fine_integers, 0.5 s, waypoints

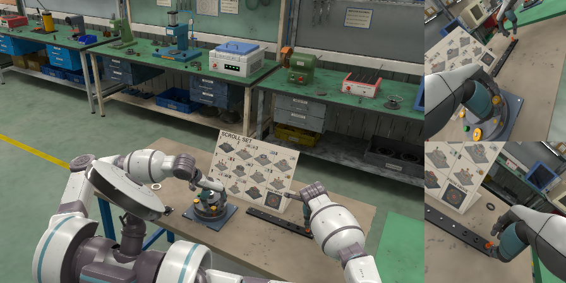R 665 -521 80, 0 0 -100, 97 -24 0, 28, tips 21 34 153, 33 82 154, 9 82 154. L 625 -112 91, 0 0 -100, -62 79 0, 27, tips 22 -34 153, 34 -81 154, 9 -82 154. Base. Camera -525 -457 1104, 83 25 -50, 29 -96 0
66458,-52063,7963,-24682,-19422,-28,2789,2086,3382,15273,3341,8181,15429,854,8241,15401,62546,-11238,9087,10232,-29673,16,2679,2157,-3432,15274,3375,-8111,15427,875,-8192,15428,0,0,0

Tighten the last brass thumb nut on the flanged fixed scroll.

66480,-52064,7945,-24681,-19420,-27,2811,2084,3368,15277,3387,8228,15417,856,8233,15405,62542,-11236,8984,10208,-29694,-2,1527,2166,-3906,15275,3379,-7443,15435,873,-7352,15433,-14,4,-1
